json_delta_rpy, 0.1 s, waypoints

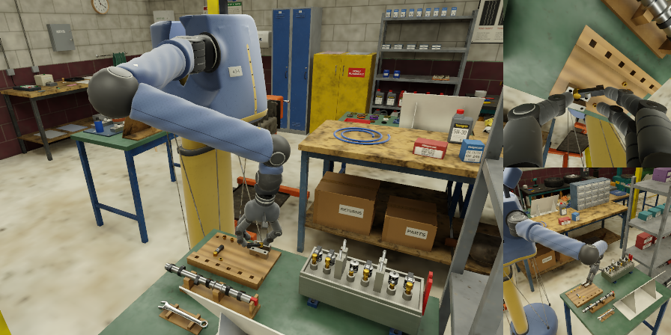R 550 -409 98, -24 5 -97, -75 -65 15, 46, tips 0 -35 176, 15 39 178, -15 28 178. Camera 1124 -1099 763, -59 70 -41, 77 64 -2

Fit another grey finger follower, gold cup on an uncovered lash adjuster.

{"arm": {"position": {"x": 67.5, "y": 11.6, "z": 30.4}, "rotation": {"roll": -3.0, "pitch": -7.3, "yaw": -27.1}, "grip": 0.20, "thumb": {"thumb_x": 0.0, "thumb_y": 5.9, "thumb_z": -1.0}, "index": {"index_x": 0.0, "index_y": -7.0, "index_z": -1.1}, "middle": {"middle_x": 0.0, "middle_y": -1.6, "middle_z": -1.0}}}
